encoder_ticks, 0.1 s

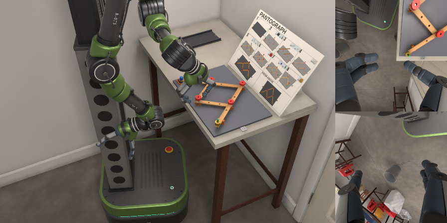R joints -14 -29 63 11 -105 14, -82 -239 718, -52 -11 -85, 85 -6 -52, 126, tips 0 -75 146, 12 74 147, -12 74 147. L joints -77 16 83 -42 -99 -94, 258 -235 971, 2 0 -100, 96 27 2, 50, tips 0 34 131, 12 -33 132, -12 -33 132. Torso joints 779. Base. Camera 127 -1245 1869, 1 73 -69, 100 -6 -4
1888,1723,2764,2174,848,2209,126,0,-75,146,12,74,147,-12,74,147,1167,2234,2997,1574,919,975,50,0,34,131,12,-33,132,-12,-33,132,779,0,0,2048

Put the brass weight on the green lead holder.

done
